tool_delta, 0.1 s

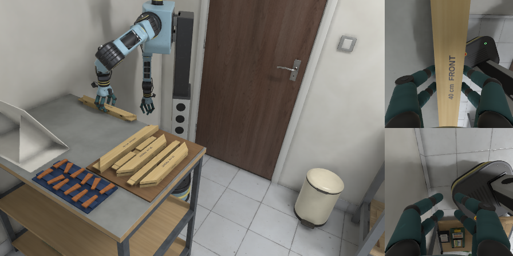R -265 1062 1884, 0 100 0, 83 0 -56, 20, tips 19 -18 131, 19 18 131, -19 18 131, -19 -18 131. L -421 761 1368, 0 100 -1, 49 0 87, 39, tips 19 28 131, 19 -27 131, -19 -27 131, -19 28 131. Base. Camera 1634, 4 53 85, 100 -8 0

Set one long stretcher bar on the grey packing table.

R500500500500500500501t500500500i500500500m500500500r500500500 L500500499500500500487t500500499i500500500m500500500r500500500 B500500500
